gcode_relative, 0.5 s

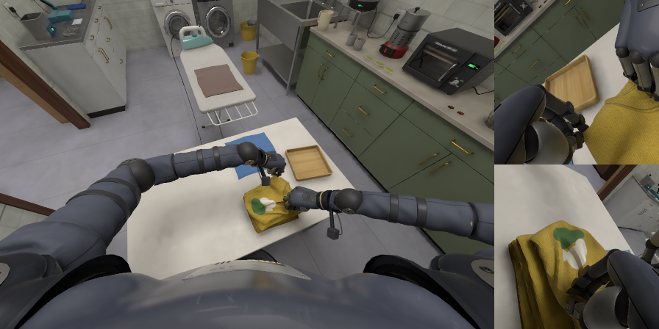R 326 -175 106, 6 9 -99, 40 91 11, 0, tips 17 45 122, 20 60 126, 3 57 125, -13 52 122, -28 54 109. L 458 -114 142, 3 -7 -100, -38 92 -7, 0, tips 14 -50 121, 24 -57 126, 4 -52 124, -13 -49 122, -28 -50 109. Base. Head 0 57. Camera 120 0 742, 54 0 -84, 0 -100 0

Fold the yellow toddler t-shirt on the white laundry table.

T1 G91 G1 X-6.4 Y7.6 Z25.9 A-3.2 B0.5 C6.3 S0.4
T1 M100 (thumb) 0.8 1.1 -0.7
T1 M100 (middle) 0.1 -1.2 -0.7
T1 M100 (ring) 0.0 -0.9 0.0
T2 G91 G1 X5.9 Y10.9 Z15.4 A-1.0 B-0.5 C0.0 S0.3
